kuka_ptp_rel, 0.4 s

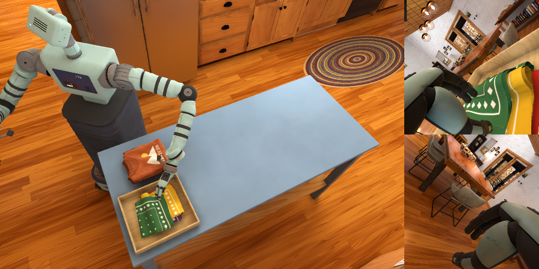R joints 35 36 -15 116 56 -97 58, 543 -197 1011, 26 5 -97, 95 16 26, 31, tips 13 17 104, 17 61 106, 3 61 106. L joints -16 82 -7 98 123 0 -44, 437 524 903, 44 -3 -90, -89 6 -45, 39, tips 12 -14 104, 18 -65 105, 3 -66 105. Torso joints 281. Base. Camera 864 794 2098, -55 -11 -82, -24 97 3

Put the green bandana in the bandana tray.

R: GRIP(31.3)
L: PTP_REL {A1 -5.25, A2 2.06, A3 5.17, A4 2.23, A5 0.55, A6 -0.12, A7 1.43}
L: GRIP(45.0)
